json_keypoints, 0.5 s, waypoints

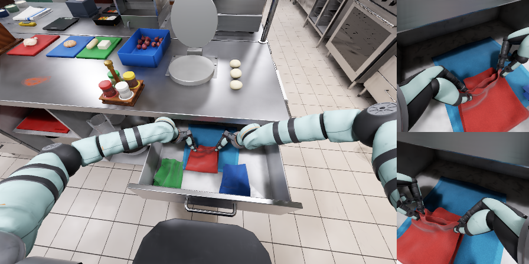R 492 -32 725, -32 58 -75, 92 -2 -40, 0, tips 12 32 106, 14 43 105, 5 38 53. L 484 64 723, -35 -52 -78, -92 2 40, 0, tips 13 -31 105, 14 -43 105, 6 -38 53. Base. Head 6 46. Camera 155 8 1327, 57 7 -82, 10 -100 -2
{"right": {"points": [530.3, -101.8, 814.8, 483.3, -32.1, 728.6, 501.6, -32.4, 720.6], "thumb": [12.1, 31.9, 105.6], "index": [14.0, 42.9, 105.4], "middle": [5.4, 37.7, 52.9]}, "left": {"points": [526.1, 126.4, 816.5, 474.5, 64.7, 726.9, 492.8, 64.3, 718.9], "thumb": [12.8, -31.2, 104.8], "index": [14.0, -43.1, 105.4], "middle": [5.6, -37.8, 52.9]}, "base": [0.0, 0.0, 0.000], "head": [0.098, 0.799]}

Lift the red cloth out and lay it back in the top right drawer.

{"right": {"points": [546.8, -102.7, 794.6, 499.0, -33.1, 708.8, 517.2, -33.5, 700.7], "thumb": [13.6, 46.5, 100.9], "index": [16.0, 31.0, 101.0], "middle": [5.4, 37.7, 52.8]}, "left": {"points": [540.7, 126.4, 797.7, 488.8, 64.6, 708.3, 507.0, 64.2, 700.2], "thumb": [13.6, -43.4, 100.5], "index": [15.9, -31.4, 100.6], "middle": [5.7, -37.8, 52.8]}, "base": [0.2, 0.0, 0.000], "head": [0.100, 0.799]}
